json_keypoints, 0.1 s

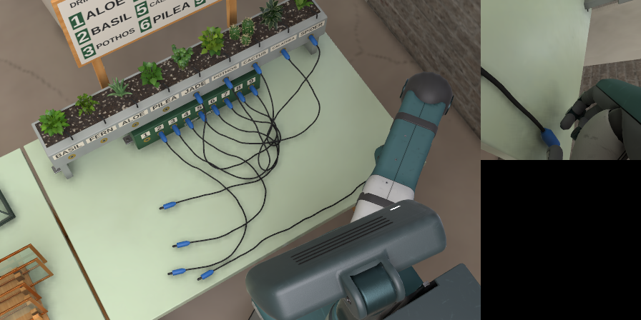R 304 -368 14, -17 -52 -84, 94 -33 2, 13, tips 17 27 107, 17 67 108, 6 44 75. Base. Camera -135 363 1684, 36 -20 -91, -50 -87 -1
{"arm": {"points": [324.0, -305.3, 114.0, 288.3, -362.6, 13.3, 319.9, -373.5, 13.9], "thumb": [17.1, 27.1, 106.8], "index": [17.4, 67.0, 107.6], "middle": [6.4, 43.9, 74.7]}, "base": [0.0, 0.0, 0.000]}

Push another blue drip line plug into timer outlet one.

{"arm": {"points": [323.5, -305.2, 98.6, 287.6, -362.5, -1.9, 319.1, -373.4, -1.4], "thumb": [17.8, 26.8, 106.9], "index": [17.4, 67.0, 107.9], "middle": [6.6, 43.9, 74.5]}, "base": [0.2, 0.0, 0.000]}
